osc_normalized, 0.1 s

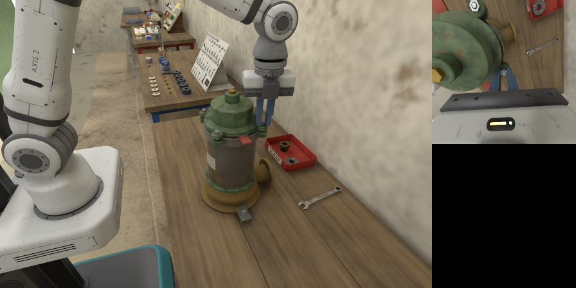R 574 -53 293, 0 1 -100, 97 -24 0, 12. Base. Camera 328 -515 582, 21 79 -58, 96 -26 -2

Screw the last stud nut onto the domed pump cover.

[0.000, 0.000, 0.000, 0.005, 0.010, -0.330, 1.00, 0.000, 0.000, 0.000]
